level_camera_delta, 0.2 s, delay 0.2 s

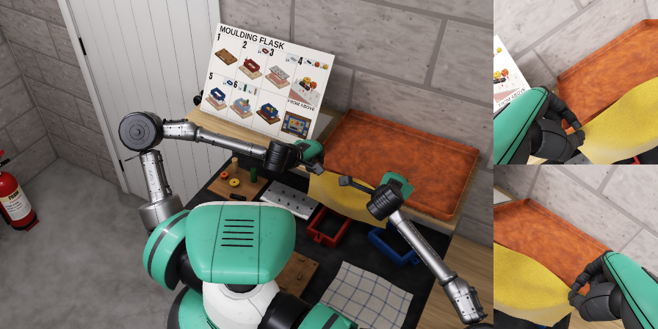R 316 939 810, 4 95 30, 54 -27 80, 0, tips 16 50 121, 15 64 125, 6 45 63, -10 43 56, -22 42 51. L 156 936 918, 26 95 15, -54 28 -80, 0, tips 16 -44 122, 16 -58 124, 7 -45 62, -10 -43 56, -22 -42 51. Base. Camera 2186, -3 70 71, 100 4 0

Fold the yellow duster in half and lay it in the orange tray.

R500500501500500500500t501507497i502487496m500500500r500500500l501499501 L500501501500500500500t501490496i502512495m500501501r500500500l501501501 B500500500
